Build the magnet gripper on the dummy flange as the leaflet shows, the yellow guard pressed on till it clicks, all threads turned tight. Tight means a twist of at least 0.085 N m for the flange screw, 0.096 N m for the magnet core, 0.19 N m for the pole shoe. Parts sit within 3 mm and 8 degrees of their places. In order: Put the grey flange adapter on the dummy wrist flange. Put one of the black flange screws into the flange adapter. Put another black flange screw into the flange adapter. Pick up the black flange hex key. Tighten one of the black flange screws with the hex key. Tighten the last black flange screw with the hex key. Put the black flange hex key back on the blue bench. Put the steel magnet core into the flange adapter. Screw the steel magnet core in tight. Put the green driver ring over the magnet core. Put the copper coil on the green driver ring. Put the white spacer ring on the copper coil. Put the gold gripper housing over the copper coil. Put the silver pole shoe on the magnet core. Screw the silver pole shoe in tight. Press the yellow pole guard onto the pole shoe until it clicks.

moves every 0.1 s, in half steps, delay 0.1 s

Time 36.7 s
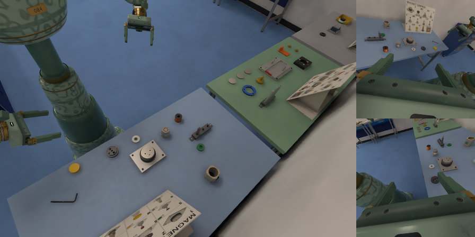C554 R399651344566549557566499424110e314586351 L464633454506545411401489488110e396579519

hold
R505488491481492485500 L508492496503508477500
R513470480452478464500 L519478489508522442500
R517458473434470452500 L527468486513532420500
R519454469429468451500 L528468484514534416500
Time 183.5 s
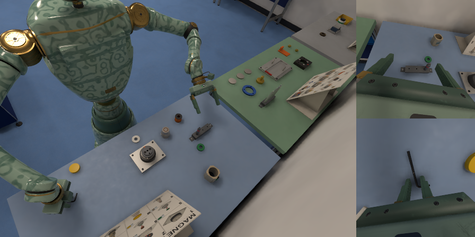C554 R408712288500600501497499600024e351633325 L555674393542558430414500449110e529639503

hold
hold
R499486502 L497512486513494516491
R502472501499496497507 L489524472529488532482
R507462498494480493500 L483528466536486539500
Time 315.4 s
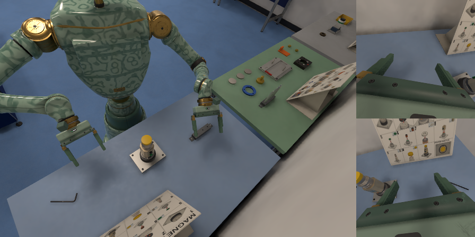C554 R429669316551558437422500437101e328632361 L551674356518558420402500478110e544667467

R405514440500516500506
R409514442498514499500
R412514445498514499503
R431510456500512500500
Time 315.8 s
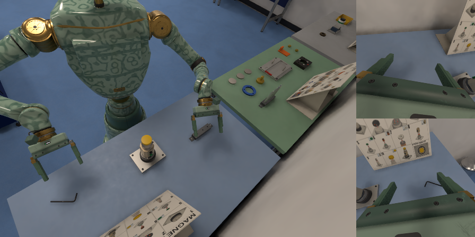C554 R408673303544558431416500446110e318628369 L551674356518558420402500478110e544667467

R456508472499508502500
R480504487
hold
hold
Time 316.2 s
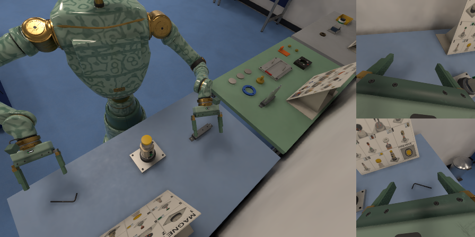C554 R400674297541557429413500450110e316627371 L551674356518558420402500478110e544667467

hold
hold
hold
hold
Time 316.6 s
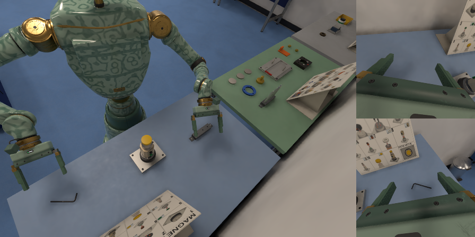C554 R400674298540557429413500450110e316627371 L551674356518558420402500478110e544667467

hold
hold
hold
hold
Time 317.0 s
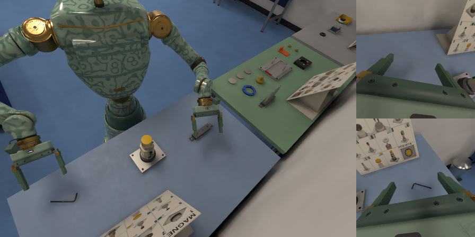C554 R400674298540557429413500450110e316627371 L551674356518558420402500478110e544667467

done
